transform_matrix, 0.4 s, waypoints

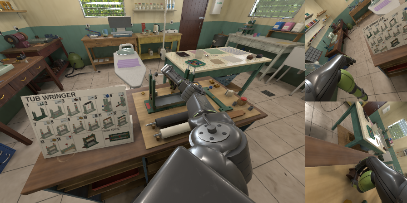R 455 -727 29, -29 -10 -95, 32 -95 0, 22, tips 15 30 124, 21 67 125, 4 67 125, -13 62 121, -28 64 109. L 352 326 345, 1 0 -100, -97 26 -1, 96, tips 15 12 123, 21 -106 124, 4 -106 125, -13 -107 122, -28 -104 102. Base. Head -47 42. Camera 79 -61 530, 51 -54 -67, -73 -69 0
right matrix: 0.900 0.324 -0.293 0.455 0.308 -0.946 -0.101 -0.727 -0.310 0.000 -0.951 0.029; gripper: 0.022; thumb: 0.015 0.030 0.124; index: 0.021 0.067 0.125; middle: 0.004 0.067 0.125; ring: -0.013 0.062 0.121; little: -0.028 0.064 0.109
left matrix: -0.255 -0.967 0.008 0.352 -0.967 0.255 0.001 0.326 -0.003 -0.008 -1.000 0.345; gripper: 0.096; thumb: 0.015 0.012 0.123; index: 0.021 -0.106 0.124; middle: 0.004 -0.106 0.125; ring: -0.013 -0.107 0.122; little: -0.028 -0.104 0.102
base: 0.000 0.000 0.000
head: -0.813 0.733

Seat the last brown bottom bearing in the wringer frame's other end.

right matrix: 0.877 0.382 -0.291 0.459 0.372 -0.924 -0.090 -0.715 -0.303 -0.030 -0.952 0.053; gripper: 0.007; thumb: 0.016 0.044 0.119; index: 0.020 0.057 0.122; middle: 0.004 0.060 0.123; ring: -0.013 0.060 0.121; little: -0.028 0.063 0.109
left matrix: -0.255 -0.967 0.009 0.352 -0.967 0.255 0.001 0.325 -0.004 -0.008 -1.000 0.345
head: -0.811 0.733
